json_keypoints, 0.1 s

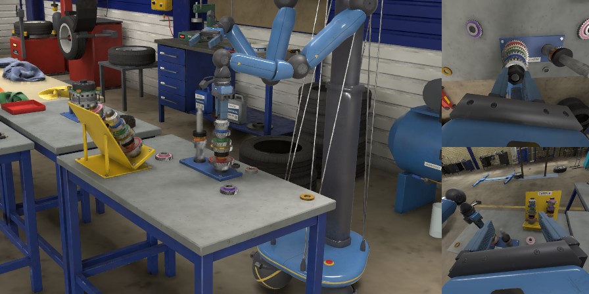R 460 -356 494, 91 28 -31, 30 -95 0, 94. L 604 -35 255, 0 0 -100, -25 -97 0, 31. Base. Camera 2037 1685 815, -61 -73 -30, -77 64 1
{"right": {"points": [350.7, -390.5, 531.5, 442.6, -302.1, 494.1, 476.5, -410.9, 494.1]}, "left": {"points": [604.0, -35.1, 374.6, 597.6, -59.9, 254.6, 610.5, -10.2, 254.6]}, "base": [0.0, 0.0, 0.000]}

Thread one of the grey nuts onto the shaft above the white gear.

{"right": {"points": [350.9, -390.3, 531.5, 442.7, -301.9, 494.1, 476.7, -410.7, 494.1]}, "left": {"points": [604.3, -35.2, 374.2, 596.4, -65.3, 254.2, 612.1, -5.0, 254.2]}, "base": [0.1, 0.1, 0.000]}
